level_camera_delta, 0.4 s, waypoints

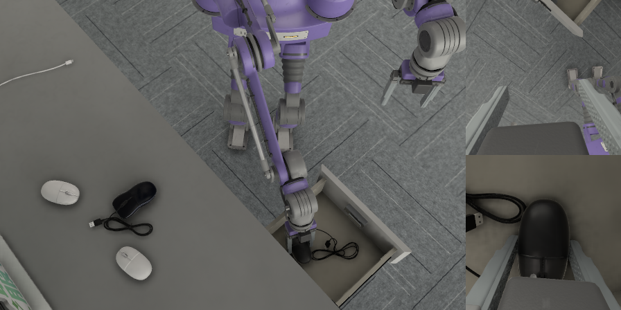R 188 1490 364, 8 97 -25, -95 0 -31, 56. L 389 1020 591, 0 100 0, -100 0 7, 80. Camera 2021, -1 91 41, 100 1 0

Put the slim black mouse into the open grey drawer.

R500501500500500500520 L500500500
